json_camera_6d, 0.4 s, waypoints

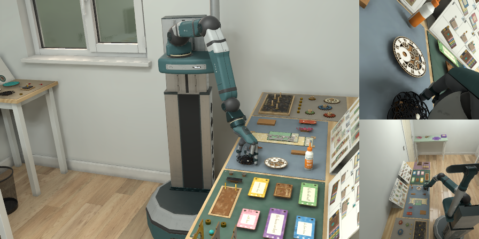R 285 165 1660, -8 96 25, 62 25 -74, 56, tips 15 -1 125, 15 97 126, 6 44 71. Base. Camera 807, -6 -93 -37
{"arm": {"position": [0.285, 0.165, 1.660], "rotation": [0.779, -0.094, 0.620, 0.622, 0.247, -0.743], "gripper": 0.056, "thumb": [0.015, -0.001, 0.125], "index": [0.015, 0.097, 0.126], "middle": [0.006, 0.044, 0.071]}, "base": [0.000, 0.000, 0.000]}

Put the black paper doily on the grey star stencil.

{"arm": {"position": [0.295, 0.137, 1.663], "rotation": [0.781, -0.113, 0.615, 0.622, 0.243, -0.745], "gripper": 0.056, "thumb": [0.015, -0.001, 0.125], "index": [0.015, 0.099, 0.126], "middle": [0.006, 0.044, 0.071]}, "base": [0.000, 0.000, 0.000]}
